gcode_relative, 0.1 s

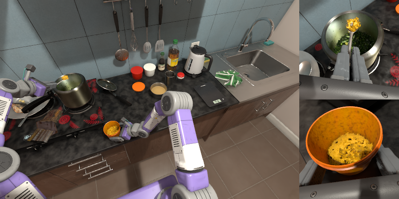R 506 25 844, 48 71 -52, 83 -56 0, 86. L 722 253 1137, 67 -40 -62, -68 -68 -29, 8. Camera 42 -27 1663, 60 -23 -77, -36 -93 0

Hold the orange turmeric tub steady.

T1 G91 G1 X0.0 Y0.0 Z0.0 A0.0 B0.0 C0.0 S76.7
T2 G91 G1 X1.5 Y0.6 Z-0.7 A3.5 B-2.1 C-1.0 S0.0
